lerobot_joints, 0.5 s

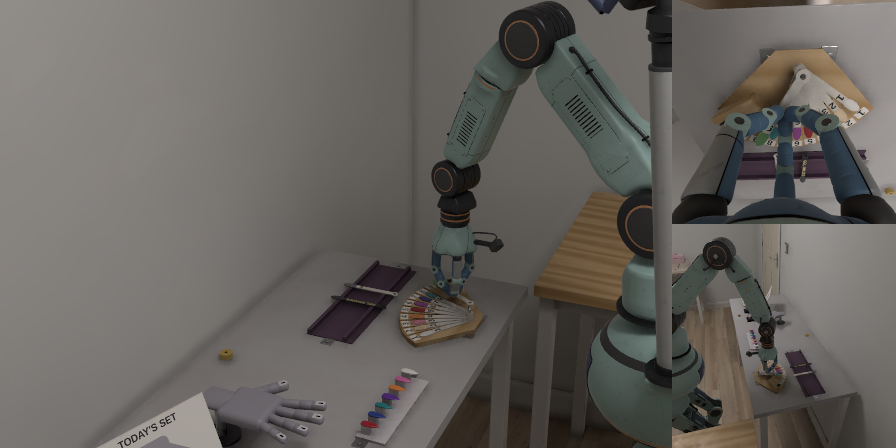R joints 15 30 119 6 24 -80, 390 -113 848, 0 1 -100, 50 87 0, 1, tips 0 -9 147, 7 5 147, -6 5 147. Torso joints 282. Base. Camera -230 1511 1753, 44 -80 -40, -88 -47 -3
{"j1.pos": 15.4, "j2.pos": 30.4, "j3.pos": 119.0, "j4.pos": 5.5, "j5.pos": 23.8, "j6.pos": -80.5, "grip.pos": 1, "thumb_x.pos": 0.0, "thumb_y.pos": -9.1, "thumb_z.pos": 147.1, "index_x.pos": 6.6, "index_y.pos": 5.2, "index_z.pos": 146.9, "middle_x.pos": -5.8, "middle_y.pos": 5.3, "middle_z.pos": 146.6, "t1.pos": 282.0, "forward.pos": 0.0, "left.pos": 0.0, "turn_left.pos": 0.0}

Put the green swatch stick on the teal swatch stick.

{"j1.pos": 15.4, "j2.pos": 31.2, "j3.pos": 118.9, "j4.pos": 5.7, "j5.pos": 23.2, "j6.pos": -80.6, "grip.pos": 0, "thumb_x.pos": 0.0, "thumb_y.pos": -1.4, "thumb_z.pos": 143.5, "index_x.pos": -0.7, "index_y.pos": -1.0, "index_z.pos": 141.9, "middle_x.pos": 2.4, "middle_y.pos": -0.9, "middle_z.pos": 141.4, "t1.pos": 282.0, "forward.pos": -0.2, "left.pos": 0.2, "turn_left.pos": 0.0}
